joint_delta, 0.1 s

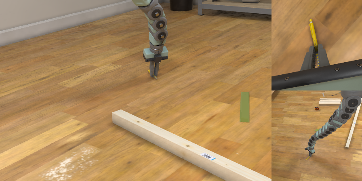R joints 44 10 3 3 39 -12 96, 462 -286 18, 36 4 -93, 11 -99 0, 9. Torso joints 9. Base. Camera -1529 106 705, 92 -14 -36, -16 -99 -5

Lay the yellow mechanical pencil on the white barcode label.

R489495505508497495521491 B500500500
